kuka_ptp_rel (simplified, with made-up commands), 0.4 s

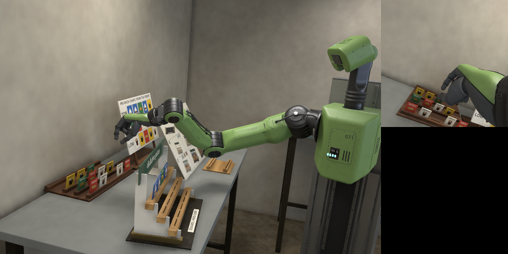R joints 37 57 92 -93 58, 520 -637 215, 24 -39 -89, 19 -88 44, 0, tips 20 41 124, 20 67 126, 5 34 76, -9 33 67. Torso joints 567. Base. Camera 1278 253 552, -77 -60 -23, -62 78 7

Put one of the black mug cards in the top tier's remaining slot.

PTP_REL {A1 -2.00, A2 2.87, A3 -13.14, A4 9.14, A5 -9.78}
